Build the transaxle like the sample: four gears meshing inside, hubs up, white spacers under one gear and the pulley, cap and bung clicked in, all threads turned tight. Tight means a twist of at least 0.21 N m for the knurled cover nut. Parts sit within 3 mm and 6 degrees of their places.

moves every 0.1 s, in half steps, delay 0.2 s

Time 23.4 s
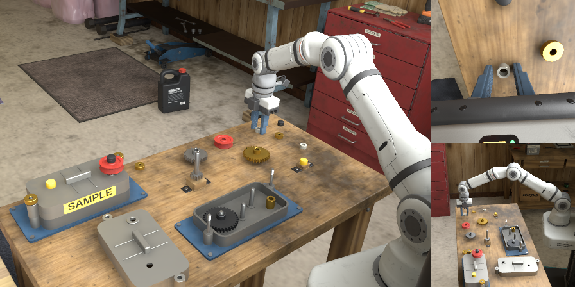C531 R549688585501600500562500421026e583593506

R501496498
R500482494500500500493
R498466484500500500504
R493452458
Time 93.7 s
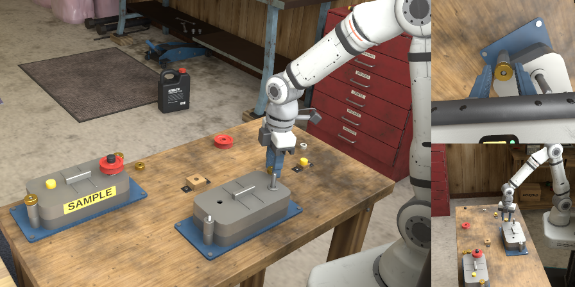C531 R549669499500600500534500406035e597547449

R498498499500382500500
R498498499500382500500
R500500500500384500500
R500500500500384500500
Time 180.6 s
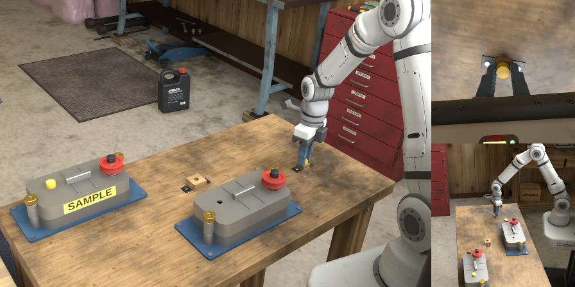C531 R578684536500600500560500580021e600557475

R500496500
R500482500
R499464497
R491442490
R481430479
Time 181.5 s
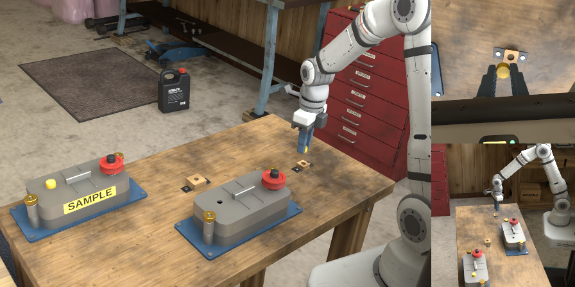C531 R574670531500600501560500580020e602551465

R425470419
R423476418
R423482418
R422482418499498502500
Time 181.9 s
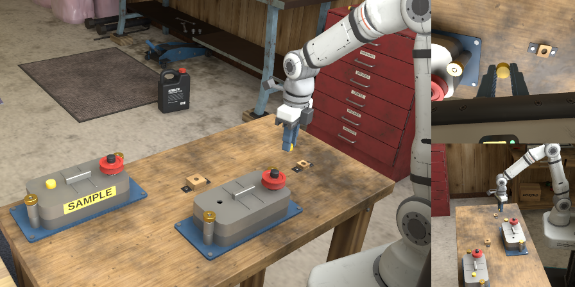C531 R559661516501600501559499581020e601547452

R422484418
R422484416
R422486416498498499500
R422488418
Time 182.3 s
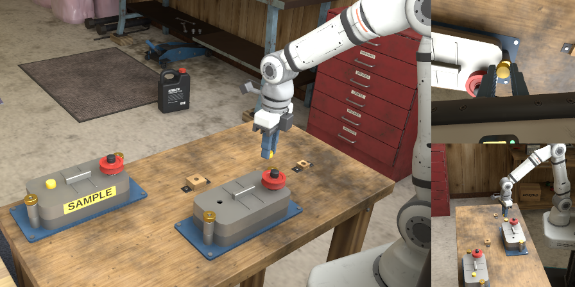C531 R544657499500600501558499581020e600546444

R420496417499498502500
R423506418
R429522425
R441538439
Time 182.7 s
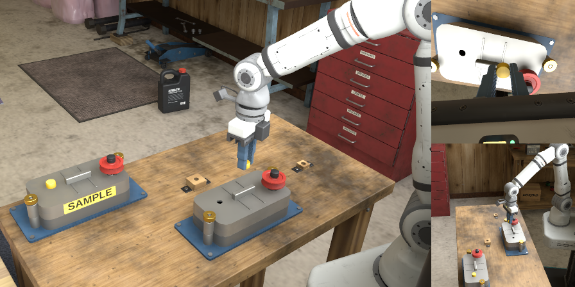C531 R528654481501600501557499582020e596546440

R461550462498498499500
R483552484
R495540496
R500522500
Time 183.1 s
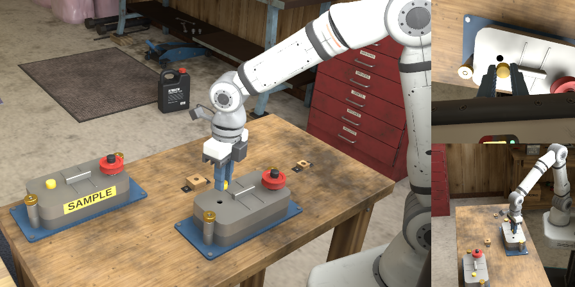C531 R516661468501600501557499582020e587548439

hold
R500502500
hold
hold
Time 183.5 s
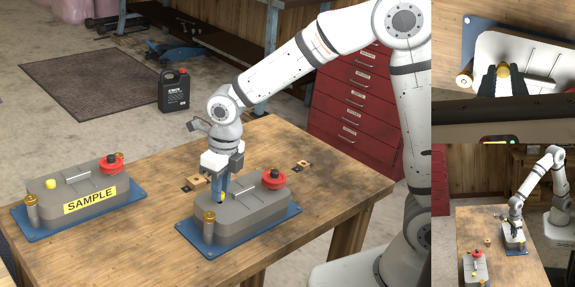C531 R515667468501600500556500583020e583550440

hold
R502502501
R502504501
R500506500
R500508500
R500508500
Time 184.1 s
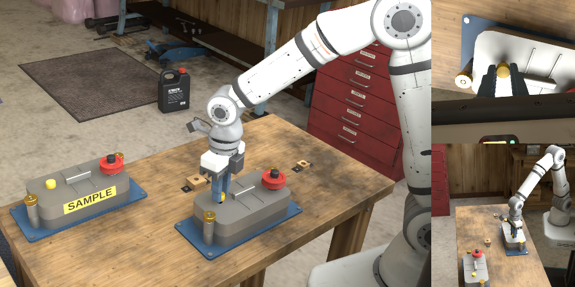C531 R516667468501600500556500583020e583550441

R500508500
R500510500
R500512500500500500500
R501514498
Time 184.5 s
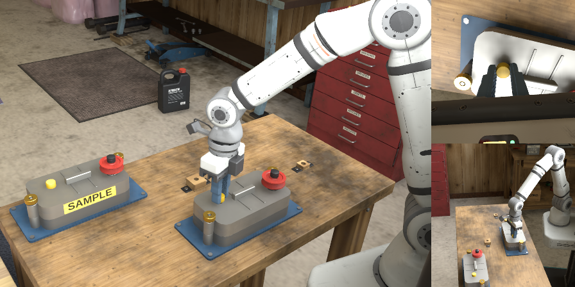C531 R515668468500600500556500583020e582550441

R503518499
R501520498
R500522500
R500524500
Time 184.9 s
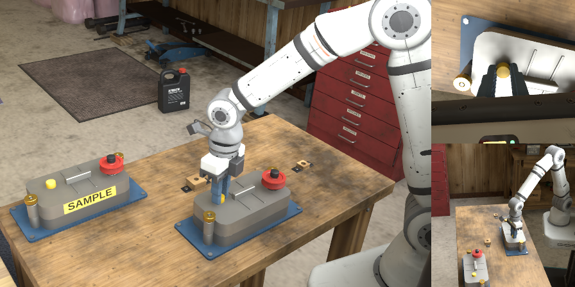C531 R515669468500600501556500583020e582550441

R500526500
R497500501500500500500
R500502500
hold
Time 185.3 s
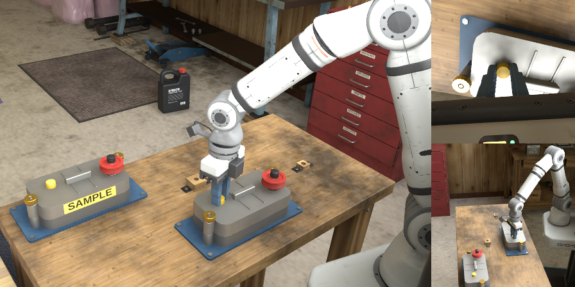C531 R515670468500600500556500583020e581550441

hold
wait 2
R500502500500500500520
R501502498
hold
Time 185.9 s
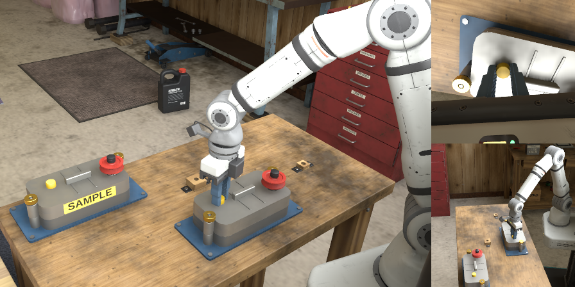C531 R515670468500600500556500583020e582550441

hold
hold
hold
R500498500
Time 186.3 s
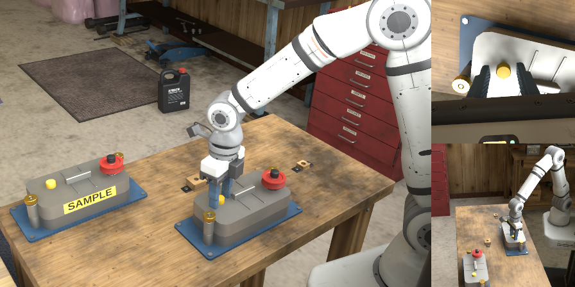C531 R515670468500600500556500583040e582550441

R500484500
R500466500
R500440500
R500418500
R501400498
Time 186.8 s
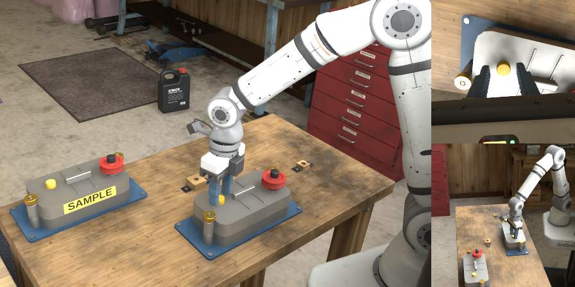C531 R515667468500600500556500583040e584549440

R504392495
R513402484
R523422471
R528460464
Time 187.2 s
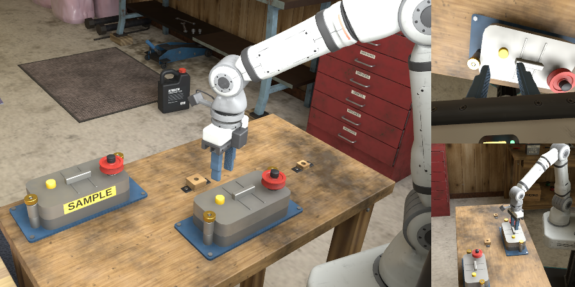C531 R516648467500600501556500583040e593546436

R526494468
R517514481
R506516492
hold
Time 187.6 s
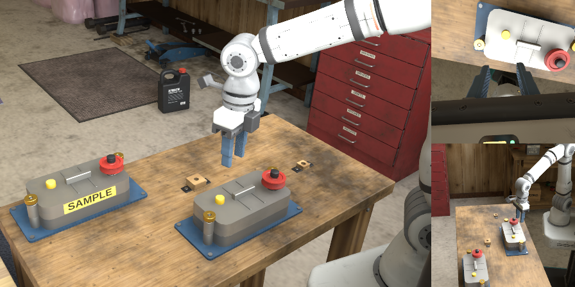C531 R521638461500600501556500583040e603544432

R501504498
hold
hold
hold
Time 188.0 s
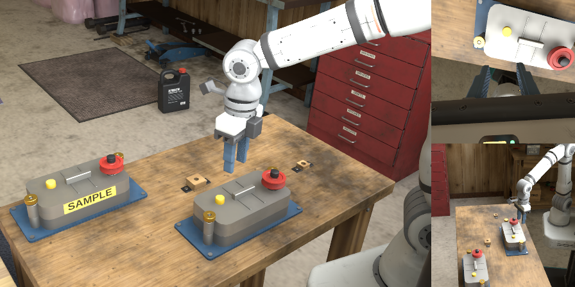C531 R522640460500600501556500583040e603543432

hold
hold
hold
hold
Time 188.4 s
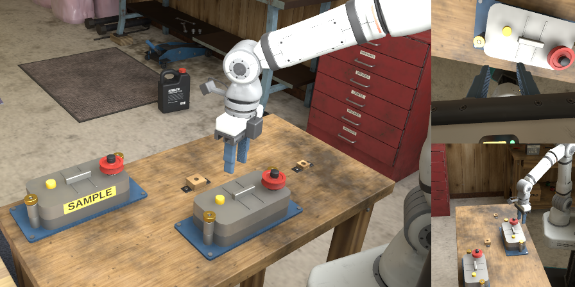C531 R522640460500600500556500583040e603543432

hold
hold
hold
hold
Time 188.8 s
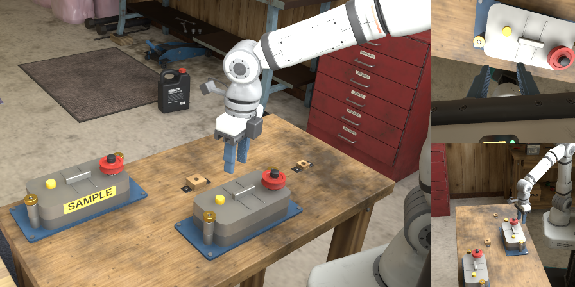C531 R522640460500600500556500583040e603543432

done
